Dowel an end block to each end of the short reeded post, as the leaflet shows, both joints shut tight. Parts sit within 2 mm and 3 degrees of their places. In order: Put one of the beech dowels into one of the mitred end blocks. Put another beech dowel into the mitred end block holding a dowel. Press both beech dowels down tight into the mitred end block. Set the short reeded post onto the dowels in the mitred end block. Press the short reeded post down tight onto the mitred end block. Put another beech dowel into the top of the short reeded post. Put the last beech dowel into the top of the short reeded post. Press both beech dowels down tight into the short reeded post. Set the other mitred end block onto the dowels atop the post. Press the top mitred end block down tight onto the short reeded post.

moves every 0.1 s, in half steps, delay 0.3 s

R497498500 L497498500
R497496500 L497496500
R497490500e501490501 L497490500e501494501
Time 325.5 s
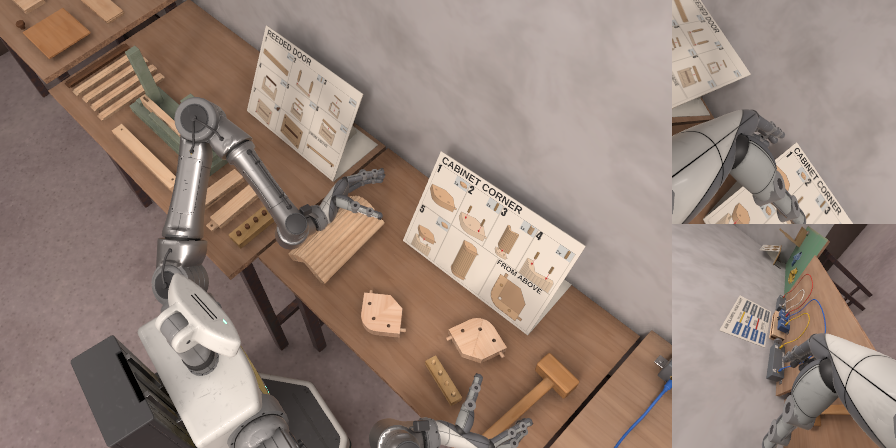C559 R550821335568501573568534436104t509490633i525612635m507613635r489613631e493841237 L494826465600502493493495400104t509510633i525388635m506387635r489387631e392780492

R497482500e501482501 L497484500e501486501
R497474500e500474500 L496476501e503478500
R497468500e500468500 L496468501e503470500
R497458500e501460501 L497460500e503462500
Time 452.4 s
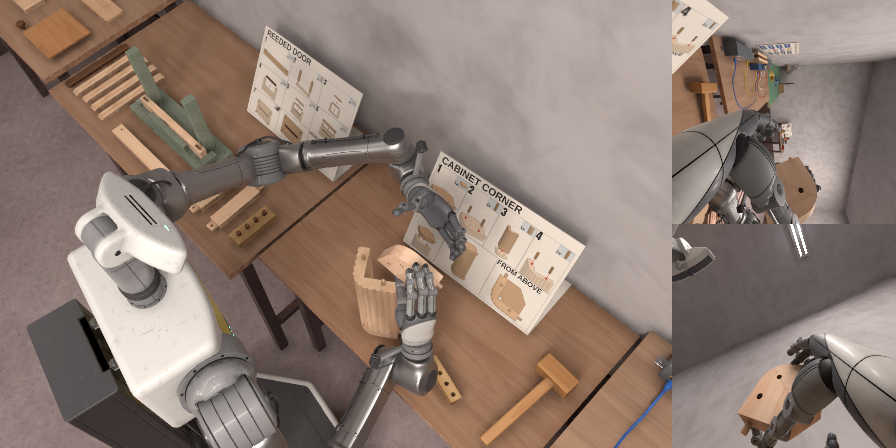C559 R505789391485461591526410466104t509494634i525626627m506613635r487611630e452847294 L520788416472454416420463547104t507523627i525375627m506374627r489373623e425804477

L466488438500504503500
L472492452
L477494466
L483496475
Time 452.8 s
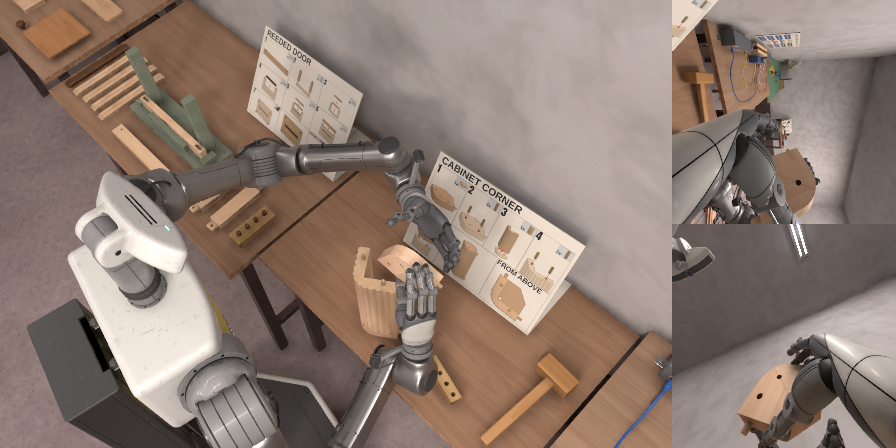C559 R505789391485461591526410466104t509494634i525626627m506613635r487611630e452847294 L515786407470454417422462549104t507523627i525375627m506374627r489373623e423806477

L483496477
L487496484
hold
hold
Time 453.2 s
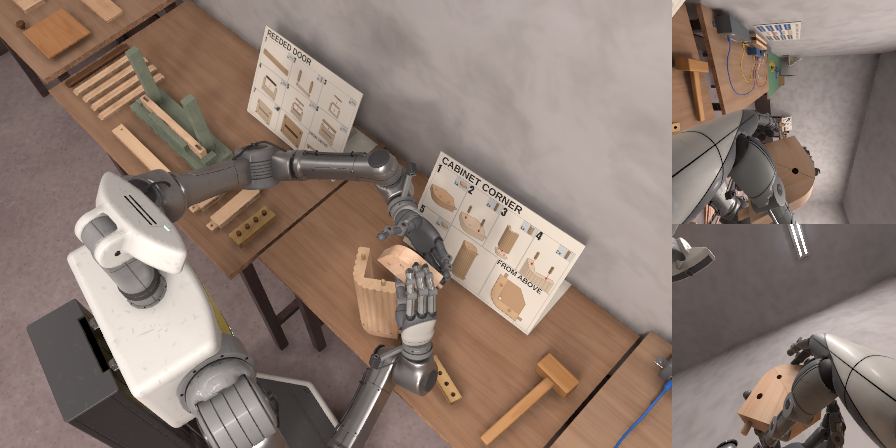C559 R505789391485461591526410466104t509494634i525626627m506613635r487611630e452847294 L511785399469453417422462550104t507523627i525375627m506374627r489373623e421807477

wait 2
Lt500503499m500506505r499506505
Lt501493504m500512505r499515505
Lt502483507m500513504r500516505
Lt502486505m500515503r500517504
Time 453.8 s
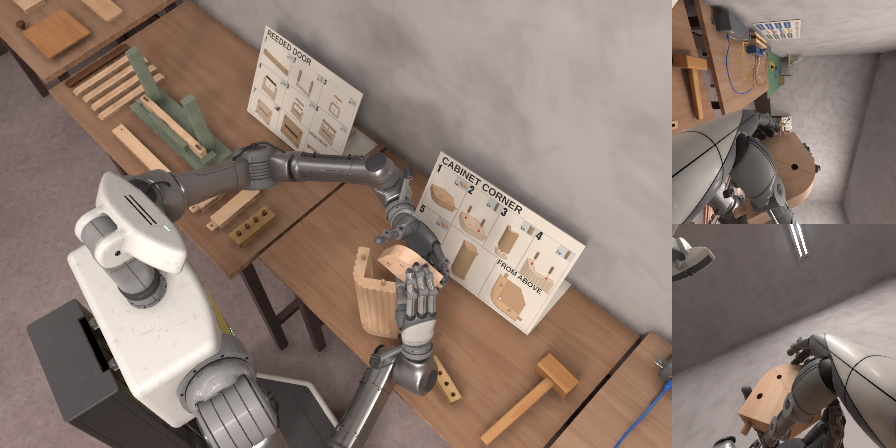C559 R505789391485461591526410466104t509494634i525626627m506613635r487611630e452847294 L510785397469453417422462550104t507523627i525375627m506374627r489373623e420808477

Lt503480505m500501503r500503503
Lt503480504m500507503r500506503
Lm500516502r501515502
Lt503481503r501517502
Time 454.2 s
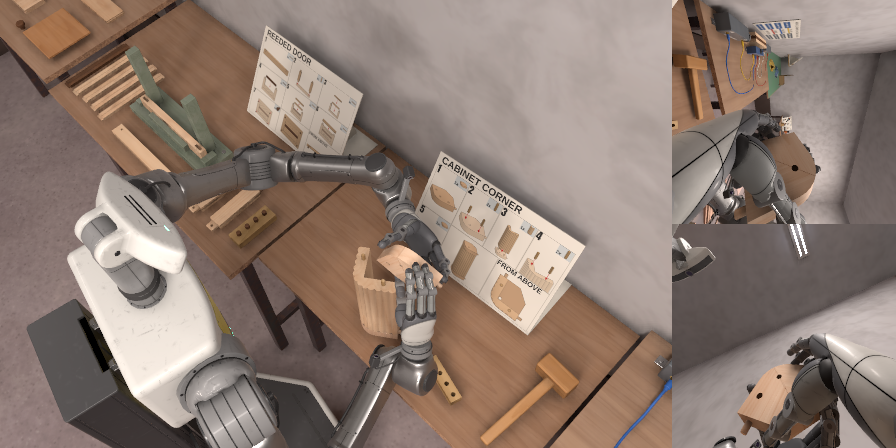C559 R505789391485461591526410466104t509494634i525626627m506613635r488611630e452847294 L510785397469454417422462550104t509511632i525375627m506385632r488388628e420808477

R497498500 Lt504475503r501517502
Lt505467503
Lt505466502
hold
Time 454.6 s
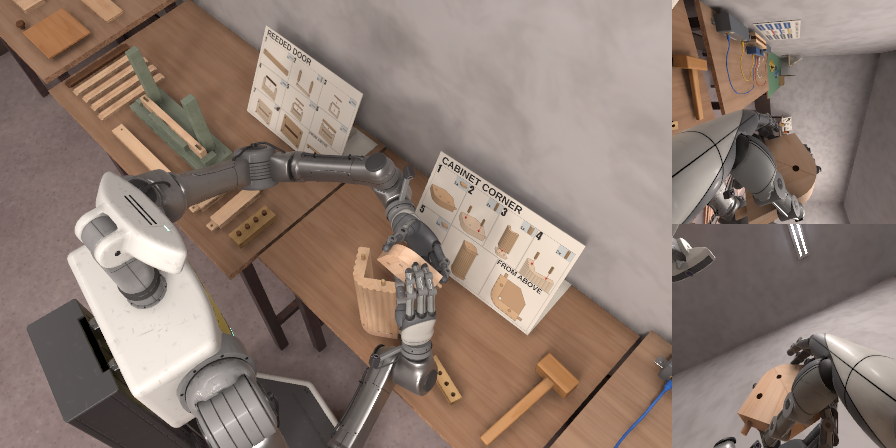C559 R505789391485461591526410466104t509494634i525626627m506613635r488611630e452847294 L510785397469454417422462550104t510503634i525375627m506387635r488389630e420808477

Rt504524504m501488501r500489502 Lt505468502m501518501r501518502
Rt501508502m500496501r500495501
R497498500t500499500m501500500r501500500
R497498497i500501499m500500499r501500500
R494500494i500502499m500500499r500501500
R490502482t500500499i500502498m500501499
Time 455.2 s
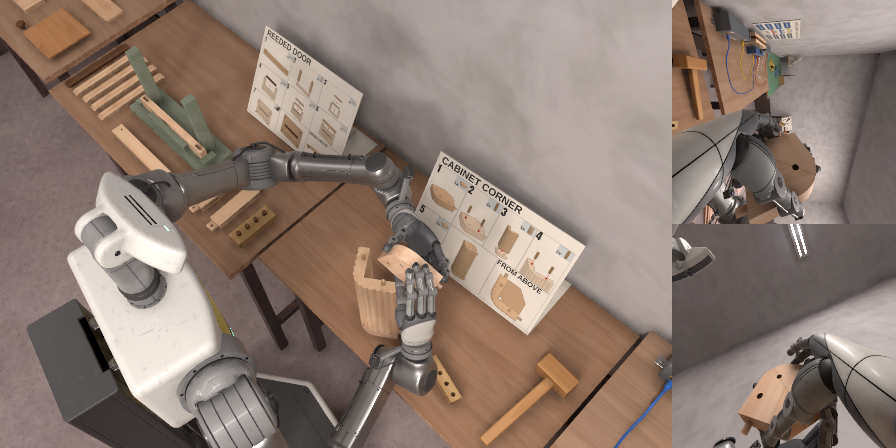C559 R505789391485461591526410466104t509494634i525626627m506614635r488612630e452847294 L510785397469454417422462550104t510502635i525375627m506385634r488387630e420808477

R483504466t500498498i500504497m500503498r499503500
R474508446t499490495i500506495m500509495r500507498
R470514431496500501500t498485493i500507494m500510493r501511494 L496498501503502497500
R480520421479498513500i500504497m500508495 L487504510520502483500
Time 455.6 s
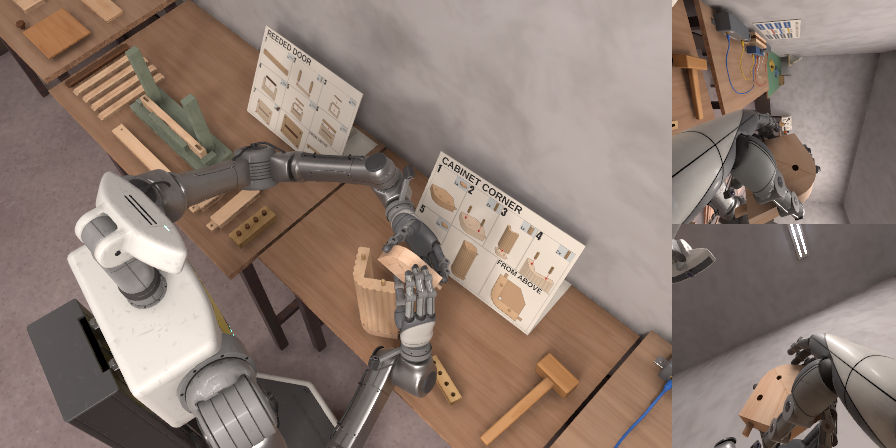C559 R505790390485461591526410466104t509493634i525627626m506615634r488613630e451847292 L510785397469454417422462550104t510502635i525375627m506385634r488387630e420808477

R494528421460496528500t499492497i500501500r501507495 L476512518538502467500e497458537
R504534431449496537500i500498502 L469516523549502459500
R508540449445496538500i500497502 L468518524551502457500
R514552480445496538500i500497502 L466518526552502456500
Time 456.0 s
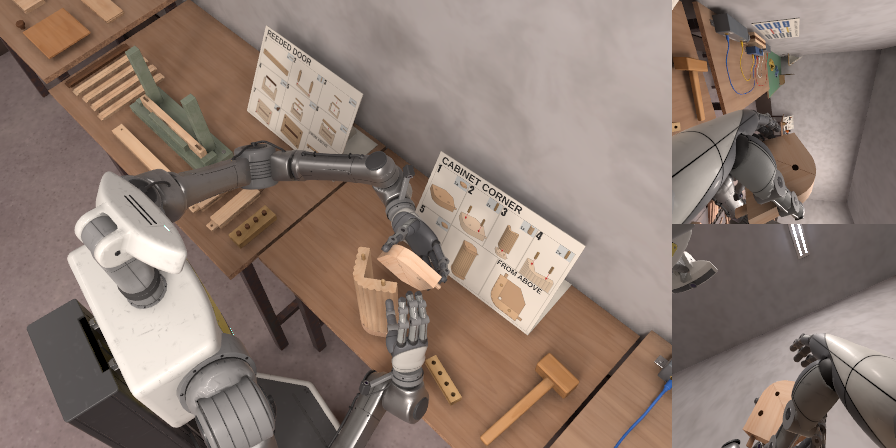C559 R500793377486467593529409472104t508480627i525634620m506625627r488623625e443844278 L509786398467459415421463549104t510502635i525375627m506385634r488387630e420806478

R518564510445496538500i500497502 L466520526552502456500
R523572531446498537500i500497502 L466518523551502457500
R526572540446498537500i500497502 L465518521551502457500
R526570542443496537500i500497502 L463516520551502457500
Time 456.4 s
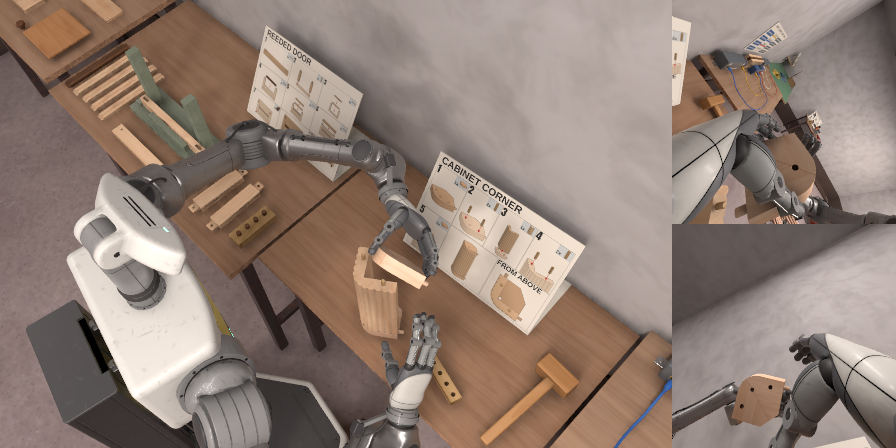C559 R502803366487500599554416507104t507476627i525632622m506626627r489627623e439829252 L502792402460503408412473538104t510502635i525375627m506385634r488387630e417796488

R524558541443496537500i500497502 L462518518551502457500e465452535
R524530530443496537500i500498502 L460518517551502457500
R524498518443496537500 L462522516548504460500
R521472510442496535500 L469528511537502469500
